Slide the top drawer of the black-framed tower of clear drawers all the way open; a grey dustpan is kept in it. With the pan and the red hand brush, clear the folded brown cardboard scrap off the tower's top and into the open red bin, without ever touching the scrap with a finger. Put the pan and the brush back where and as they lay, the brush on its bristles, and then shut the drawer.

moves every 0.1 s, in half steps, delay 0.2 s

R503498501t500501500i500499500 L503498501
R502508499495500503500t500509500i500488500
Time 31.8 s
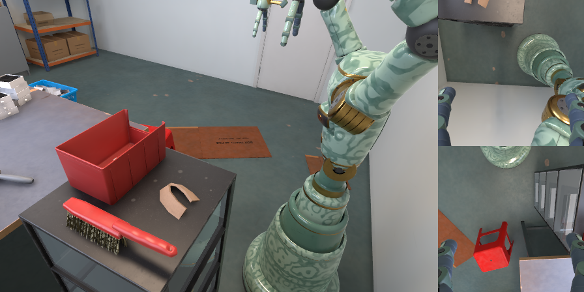C536 R536541457500600500457500409083t500451596i500549597e590516485 L537526375500600500542500591083t500550596i500451597e587515352

R497522495488502507500t500512500e493514528
R488542488478502514500t500511499i500490499e493524546
R481564481465504519500t500507500i500501500
R475580475456504524500t500511501i500480499
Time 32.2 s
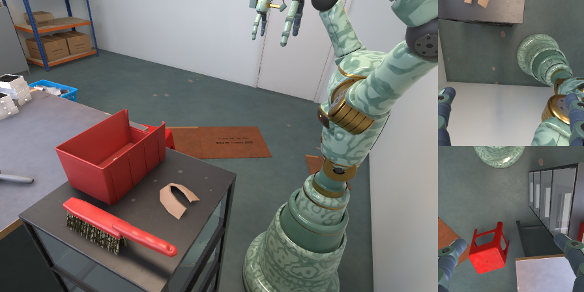C536 R534546456495599491457490410065t500462597i500537597e590518491 L537526374500600500542500591083t500550596i500451597e587515352

R474586474454504528500t500499500i500496500
R473590472452504529500t500498499e494550560
R472590470451506528500t500498499e489556551
R472590470451506528500e481568545
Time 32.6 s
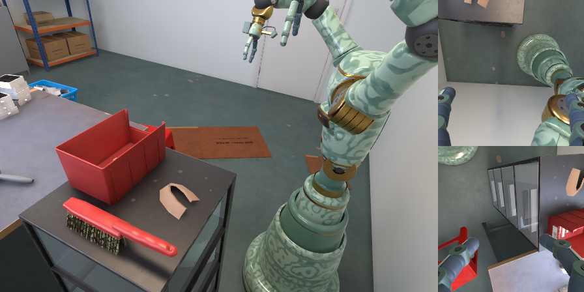C536 R528565449475588460460453421054t500465597i500530597e589528505 L537526375500600500542500591083t500550596i500451597e587515352

R471590471450504529500e476576538
R471592471450504529500e469590530
R472592470452506529500
R473586472454506528500
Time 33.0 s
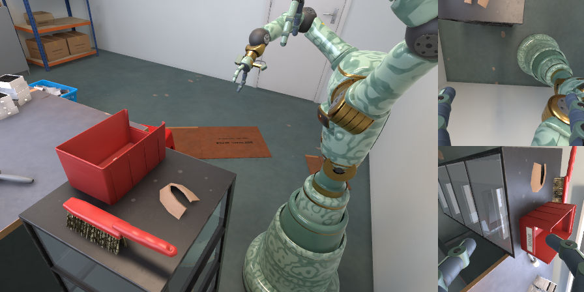C536 R521585442458561433471421446056t500466596i500533597e584544513 L537526375500600500542500591083t500550596i500451597e587515352

R476578472457504526500
R477572474460504522500
R479566478465504519500
R483562480469504519500
